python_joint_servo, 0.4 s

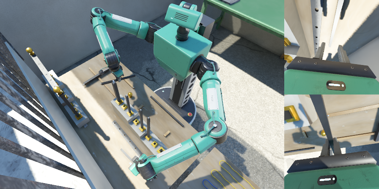R joints 118 42 -109 118 -69 82 -109, 477 -163 206, -6 0 -100, 0 -100 0, 12. L joints 97 44 -113 66 -47 65 -76, 731 308 88, 5 -50 -86, 100 9 0, 40. Torso joints 590. Base. Camera 805 517 1121, -34 -43 -84, -76 65 -3
right.servo_j([2.056, 0.733, -1.907, 2.060, -1.204, 1.428, -1.910])
right.gripper.move(0.012)
left.servo_j([1.694, 0.760, -1.980, 1.143, -0.822, 1.133, -1.331])
left.gripper.move(0.040)
torso.move(0.590)
base.move(0.000, 0.000, 0.000)

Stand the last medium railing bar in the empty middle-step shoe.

right.servo_j([2.223, 0.610, -1.820, 2.214, -1.336, 1.372, -1.601])
right.gripper.move(0.000)
